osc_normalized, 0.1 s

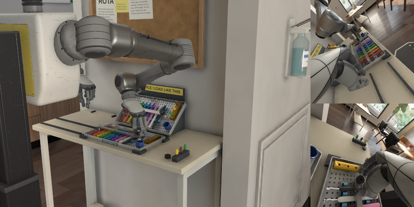R 451 -100 49, -1 1 -100, -44 -90 0, 39, tips 14 23 135, 26 78 135, 6 79 135, -11 44 71. L 469 249 117, 0 0 -100, -2 100 0, 4, tips 16 -35 134, 17 -61 136, 7 -49 68, -11 -47 61. Camera -645 -1021 545, 77 59 -25, 60 -80 -1

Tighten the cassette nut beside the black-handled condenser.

[0.000, 0.000, 0.000, 0.003, 0.003, 0.314, 0.24, 0.000, 0.000, 0.000, 0.000, 0.000, 0.000, 0.000, 0.000, 0.000, 0.000, 0.000, 0.000, 0.000, 0.000, 0.000, 0.000, 0.000, 0.000, 0.92, 0.000, 0.000, 0.000, 0.000, 0.000, 0.000, 0.000, 0.000, 0.000, 0.000, 0.000, 0.000]
